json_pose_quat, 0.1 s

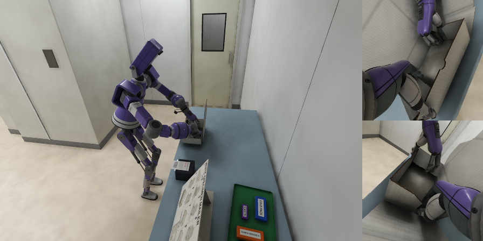R 503 -101 16, 0 1 -100, 16 99 1, 0, tips 16 41 123, 20 52 124, 5 54 124, -12 54 121. L 443 81 53, 2 27 -96, -91 41 10, 94, tips 16 8 123, 21 -95 127, 4 -107 125, -12 -108 121. Base. Camera 675 -1299 995, -19 82 -54, 98 20 -4
{"right": {"position": [0.503, -0.101, 0.016], "rotation": [0.000, 0.078, 0.997, 0.004], "gripper": 0.000, "thumb": [0.016, 0.041, 0.123], "index": [0.020, 0.052, 0.124], "middle": [0.005, 0.054, 0.124], "ring": [-0.012, 0.054, 0.121]}, "left": {"position": [0.443, 0.081, 0.053], "rotation": [0.080, -0.532, 0.836, 0.109], "gripper": 0.094, "thumb": [0.016, 0.008, 0.123], "index": [0.021, -0.095, 0.127], "middle": [0.004, -0.107, 0.125], "ring": [-0.012, -0.108, 0.121]}, "base": [0.000, 0.000, 0.000]}

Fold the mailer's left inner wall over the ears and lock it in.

{"right": {"position": [0.503, -0.104, 0.001], "rotation": [-0.001, 0.078, 0.997, -0.001], "thumb": [0.020, 0.069, 0.108], "index": [0.020, 0.038, 0.117], "middle": [0.004, 0.048, 0.121], "ring": [-0.012, 0.051, 0.120]}, "left": {"position": [0.443, 0.086, 0.046], "rotation": [0.045, -0.559, 0.812, 0.162], "gripper": 0.096, "index": [0.021, -0.105, 0.124], "middle": [0.004, -0.106, 0.125], "ring": [-0.012, -0.107, 0.122]}}
